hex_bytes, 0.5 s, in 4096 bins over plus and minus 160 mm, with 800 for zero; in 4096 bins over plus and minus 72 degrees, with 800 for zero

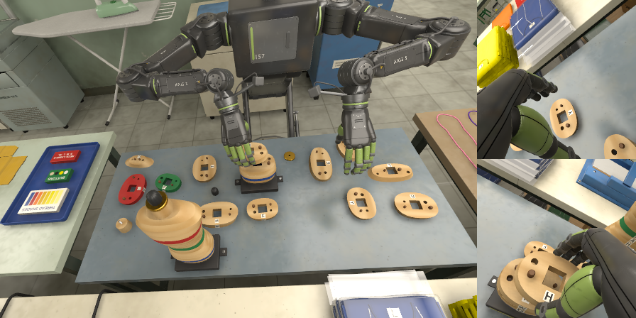R -29 564 472, 25 97 1, 2 0 -100, 69, tips 15 5 125, 21 89 126, 4 90 125, -12 88 122, -27 86 109. L 238 563 428, 1 100 1, -2 -1 100, 95, tips 15 9 124, 21 -100 126, 4 -103 125, -13 -103 122, -28 -102 103. Base. Camera 738, -9 78 61, 99 11 0

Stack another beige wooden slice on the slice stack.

88F80697B7F97F57FF6EE8008008008008008008008008008008008008008008007F67FC804800800800013800800800800800800800800800800800800800800800800800800
